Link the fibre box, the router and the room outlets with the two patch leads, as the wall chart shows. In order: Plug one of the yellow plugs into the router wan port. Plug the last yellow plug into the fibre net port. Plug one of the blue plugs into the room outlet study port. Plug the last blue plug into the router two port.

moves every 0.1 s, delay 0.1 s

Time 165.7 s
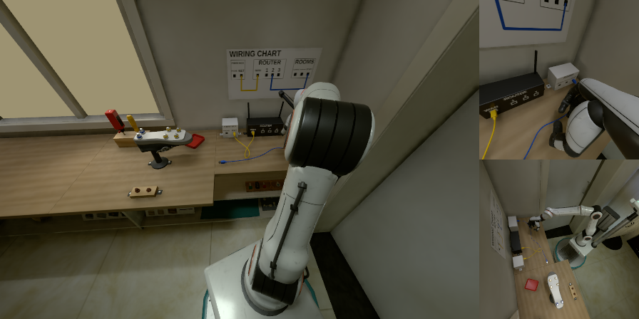C545 R555627430466593515570514570009t524545654i525589657m509562605r486557594l469555585e527537300

R438500479491472500500
R436502480491472499500
R434506482492473498500
R434510484493474498500
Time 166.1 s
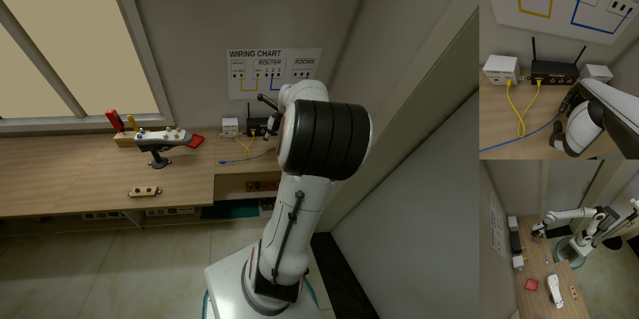C545 R525629419470595488534522591009t524545654i525589657m509562605r486557594l469555585e522535296

R433514485493476498500
R435519489494478498500
R436524493495481498500
R443527497496485498500
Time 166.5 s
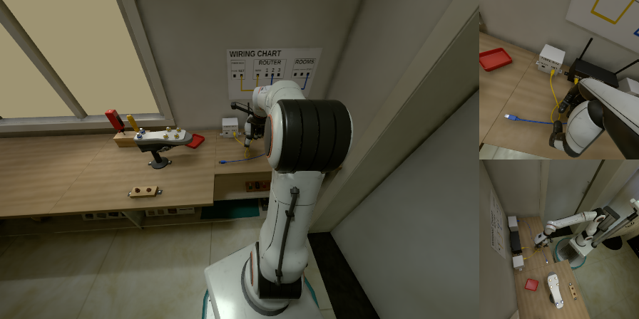C545 R501635414480594473508529595009t524545654i525589657m509562605r486557594l469555585e519536299

R455526500498490499500
R468521502500495501500
R480514501
R489508501500500501500
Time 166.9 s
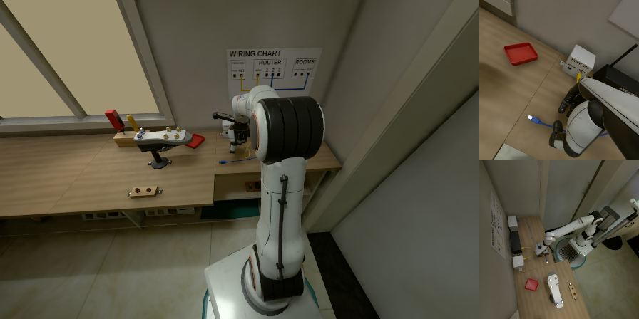C545 R484645414487594468496531595009t524545654i525589657m509562605r486557594l469555585e515539307

R495504500500500501500
hold
hold
hold
